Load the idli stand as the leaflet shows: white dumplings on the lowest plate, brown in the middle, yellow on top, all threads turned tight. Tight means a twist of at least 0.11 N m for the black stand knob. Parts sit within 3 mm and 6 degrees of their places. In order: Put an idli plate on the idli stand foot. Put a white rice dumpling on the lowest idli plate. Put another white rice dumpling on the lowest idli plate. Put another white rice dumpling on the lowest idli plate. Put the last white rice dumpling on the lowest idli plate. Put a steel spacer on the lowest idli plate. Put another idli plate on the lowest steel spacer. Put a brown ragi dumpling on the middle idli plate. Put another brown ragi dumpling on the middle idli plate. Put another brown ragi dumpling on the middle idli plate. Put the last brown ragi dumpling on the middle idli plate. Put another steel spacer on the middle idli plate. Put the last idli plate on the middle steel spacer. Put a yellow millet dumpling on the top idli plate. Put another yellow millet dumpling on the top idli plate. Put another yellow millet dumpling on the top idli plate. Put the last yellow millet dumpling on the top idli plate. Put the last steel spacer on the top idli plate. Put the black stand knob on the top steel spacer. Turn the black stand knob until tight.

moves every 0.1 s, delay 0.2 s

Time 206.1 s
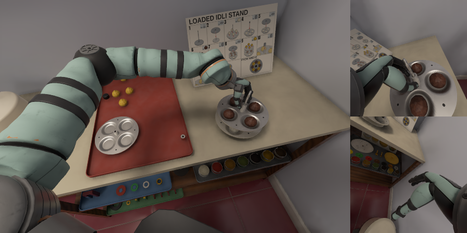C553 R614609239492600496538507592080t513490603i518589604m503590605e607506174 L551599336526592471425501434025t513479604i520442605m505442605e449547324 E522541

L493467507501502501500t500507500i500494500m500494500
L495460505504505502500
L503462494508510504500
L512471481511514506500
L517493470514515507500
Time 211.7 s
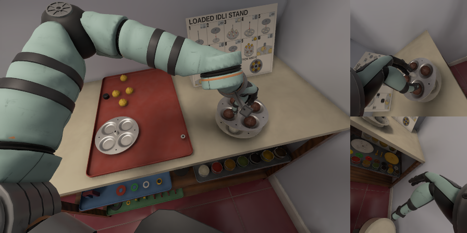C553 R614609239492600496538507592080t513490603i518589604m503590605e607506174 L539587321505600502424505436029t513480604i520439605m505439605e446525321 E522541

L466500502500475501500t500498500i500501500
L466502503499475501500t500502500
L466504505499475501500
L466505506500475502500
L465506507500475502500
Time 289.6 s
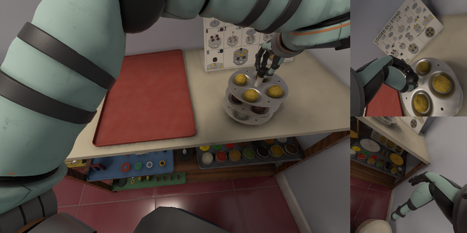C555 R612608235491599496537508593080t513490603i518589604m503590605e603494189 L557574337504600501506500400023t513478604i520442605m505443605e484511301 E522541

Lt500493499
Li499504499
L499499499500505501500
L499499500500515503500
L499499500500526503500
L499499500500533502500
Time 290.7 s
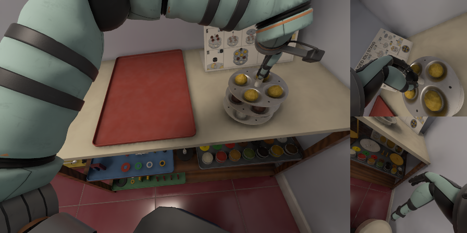C555 R612608235491599496537508593080t513490603i518589604m503590605e603494189 L557574337500600500434500425023t513478604i520442605m504442605e468514311 E522541

L498498500499511500500t500499500i500501500m500501500
Lt500501500i500499500m500499500
Lt499502500i500499500m500498500
Lt499502500i500498500m500497500
Lt500503500i500497500m500497500
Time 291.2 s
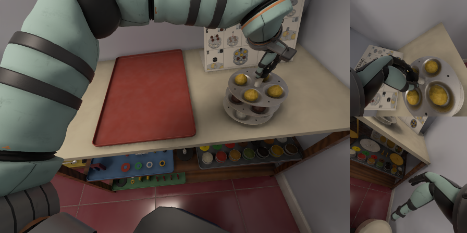C555 R612608235491599496537508593080t513490603i518589604m503590605e603494189 L557574337500600500420499441027t513480605i520440605m504441605e465517314 E522541

Lt500508500i500492500m500492500
Lt500508500
Li500496500m501495500
hold
hold
hold
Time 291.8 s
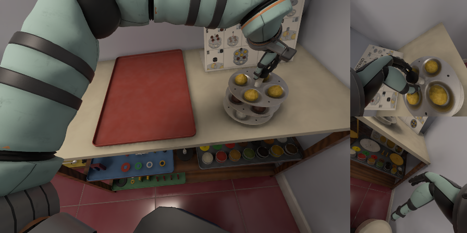C555 R612608235491599496537508593080t513490603i518589604m503590605e603494189 L557574337500600500420499440042t513488605i520433605m505433606e465517313 E522541

L500497500
L502495501
L502494502
L501496501
hold
hold
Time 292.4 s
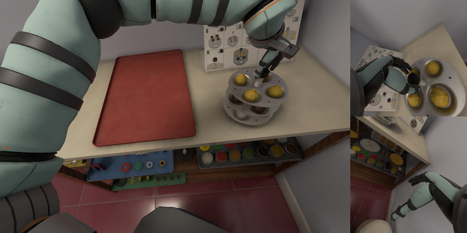C555 R612608235491599496537508593080t513490603i518589604m503590605e603494189 L558573338500600499420499440043t513489605i520433605m505433606e466517313 E522541

L500498508
L502498515
L503499515
L505499512
L509499509t500495500
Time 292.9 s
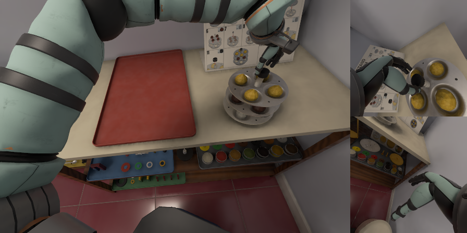C555 R612608235491599496537508593080t513490603i518589604m503590605e603494189 L559573342500600499420499440047t513492605i520433605m505433606e468519313 E522541

L513499504501500499500t501495499
L513498498t502495499
L512498492t504496500
L508498487
L503498484t505501501
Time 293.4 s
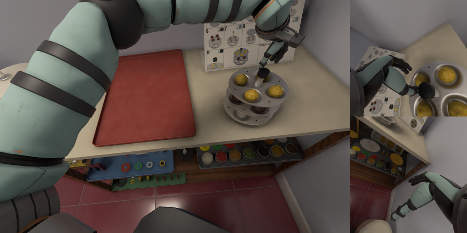C555 R612608235491599495537508593080t513490603i518589604m503590605e603494188 L565573345500600500420500441041t509487604i520433605m505433606e475522311 E522541

L497499484t505504501
L491499486t504507501
L486499491t501508500
L484499495t498509500
L484499501t496508500
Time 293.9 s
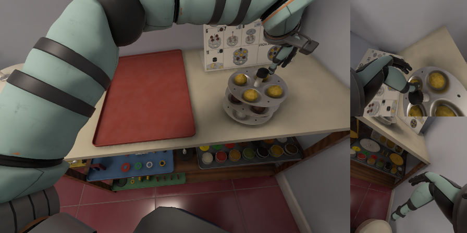C555 R611608235491599496537508593080t513490603i518589604m503590605e602494189 L565573338500600500420500441038t518484604i520433605m505433606e472519312 E522541

L486499506t495506500
L490499510t494503500
L494499512t494499500
L499499512t495497500
L504499511t497496500
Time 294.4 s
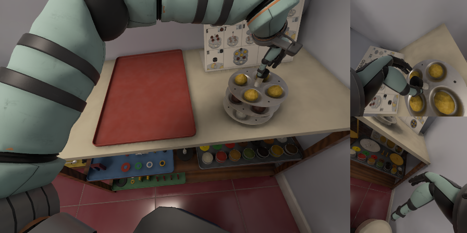C555 R612608235491599496537508593080t513490603i518589604m503590605e603494189 L559573341500600500420500440050t514495604i520433605m505433606e468519313 E522541

L508498508t499495500
L511498504t501495500
L512499498
L512499492t503496500
L508498487t505498500
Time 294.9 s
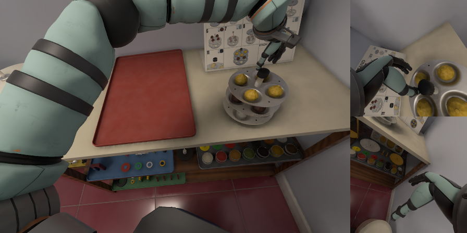C555 R612608235491599496537508593080t513490603i518589604m503590605e603494189 L564573345500600500420500441044t508490604i520433605m505433606e474522312 E522541

L503499484t507501500
L497499483t507505501
L491499485t506508501
L486499491t502509501
L484499496t499509501
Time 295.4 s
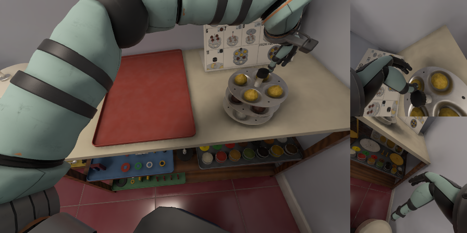C555 R611608235491599496537508593080t513490603i518589604m503590605e602494189 L566573339500600500420500441037t515482604i520433605m505433606e473519311 E522541

L484499501t497508500
L486499506t495506500
L490499510t494503500
L494499512t494500500
L499499512t496497500
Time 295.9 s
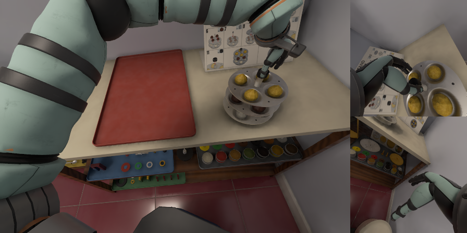C555 R612608235491599496537508593080t513490603i518589604m503590605e603494189 L560573340500600500420500440049t516494605i520433605m505433606e468518313 E522541

L504499511t498496500
L508498508t499495500
L511498504t501495500
L513498498t502495500
L512499492
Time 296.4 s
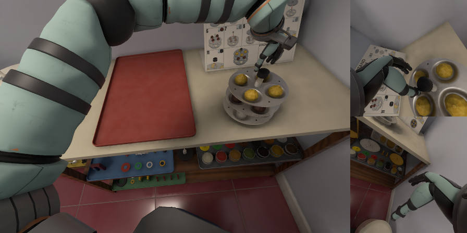C555 R612608235491599496537508593080t513490603i518589604m503590605e603494189 L562573345500600500420500441047t509492604i520433605m505433606e472521312 E522541

L508499487t505498500
L503499484t506501500
L497499483t507504501
L491499485t505507501
L486499491t503509501
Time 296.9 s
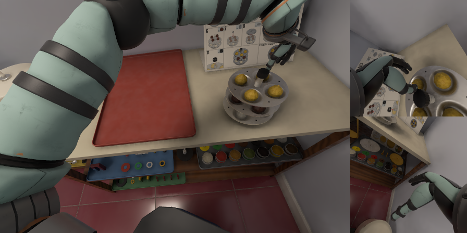C555 R612608235491599496537508593080t513490603i518589604m503590605e602494189 L567573341500600500419500441036t512482604i520433605m505433606e475520311 E522541

L484499496t499509500
L484499501t497508500
L485499505t495506500
L485499504t494503500
L486499501t494500500
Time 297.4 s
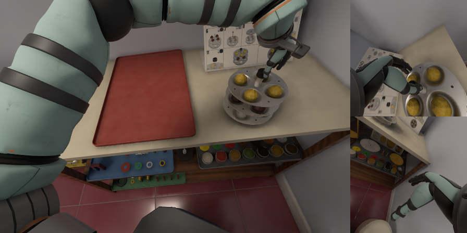C555 R612608235491599496537508593080t513490603i518589604m503590605e603494189 L562573338500600500420500440045t518491604i520433605m505433606e469518312 E522541

L493499497t498497500
L500498495t500496500
L502498495
hold
hold
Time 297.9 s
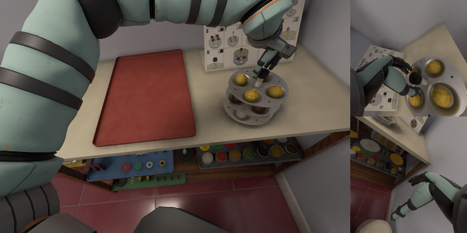C555 R612608235491599496537508593080t513490603i518589604m503590605e603494189 L558573338500600500420500440046t512491604i520433605m505433606e466517313 E522541

Lt500499500
L499498500
L501498507
L502498514
L503499515
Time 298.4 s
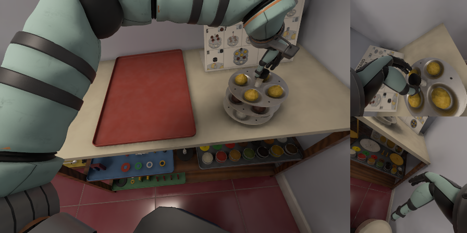C555 R612608235491599496537508593080t513490603i518589604m503590605e603494189 L558573339500600500420500440044t513489604i520433605m505433606e467518313 E522541

L505499513
L509499509t501496500
L513499504t502495500
L513498497
L512498492t503496500
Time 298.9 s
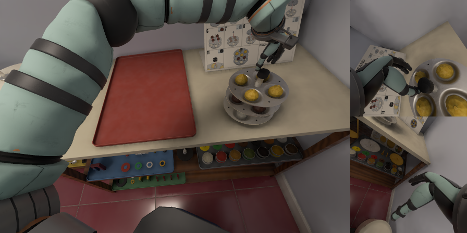C555 R612608235491599495537508593080t513490603i518589604m503590605e603494189 L563573346500600500420500441045t510491604i520433605m505433606e473521312 E522541

L508498487t505498500
L503498484t505501501
L497499484t505504501
L491500486t503507501
L486499491t501508501
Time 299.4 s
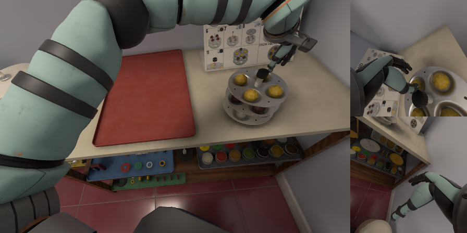C555 R612608235491599496537508593080t513490603i518589604m503590605e602494189 L567573340500600500420500441037t514482604i520433605m505433606e475520311 E522541

L484499496t499509500
L484499501t497508500
L486499506t495505500
L490499510t494503500
L494498512t494499500
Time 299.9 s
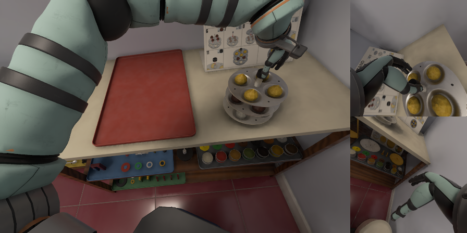C555 R612608235491599496537508593080t513490603i518589604m503590605e603494189 L560573339500600500420500440048t517493605i520433605m505433606e468518313 E522541

L500498512t495497499
L504499511t497496499
L508499508t499496500
L512498504t501496500
L513498498t502497500
